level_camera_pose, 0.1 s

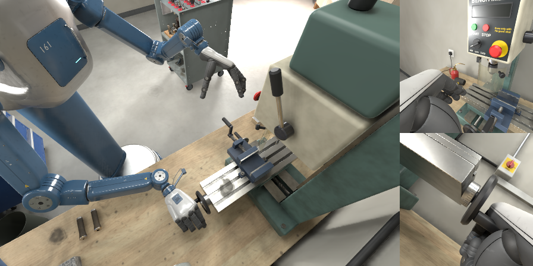R -19 882 121, 51 66 -55, 45 -75 -49, 0, tips 30 62 114, 24 72 173, 8 62 106, -14 57 94, -31 55 84. L 76 550 582, 3 81 -58, -100 7 6, 136, tips 21 16 175, 30 -149 177, 6 -149 178, -18 -150 173, -40 -147 146. Camera 921, -3 82 57, 100 3 0
R495721280551566445545425451000t500500500i500500500m500500500r500500500l500500500 L519637396503581442400507506136t500500500i500500500m500500500r500500500l500500500

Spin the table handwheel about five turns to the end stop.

R496721278550567445545425451000i495499499r500499501
